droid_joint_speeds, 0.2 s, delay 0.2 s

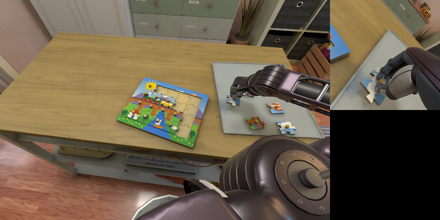R joints 95 119 -113 128 43 -55 63, 283 -477 65, 0 0 -100, 79 -61 0, 5, tips 13 29 104, 20 46 105, 6 47 105, -8 34 50, -18 34 45. Torso joints 620. Base. Head -34 55. Camera 109 -44 531, 47 -32 -82, -57 -82 0

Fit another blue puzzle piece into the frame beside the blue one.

[-0.10, -0.23, 0.14, -0.03, 0.28, 0.22, -0.46, 1.00, 0.000, 0.000, 0.000, 0.000, 0.000, 0.000, 0.000, 0.000, 0.000, 0.000, 0.000, 0.000, 0.000, 0.000, 0.000, 0.000, 0.000, 0.000, 0.00, 0.00, 0.00]
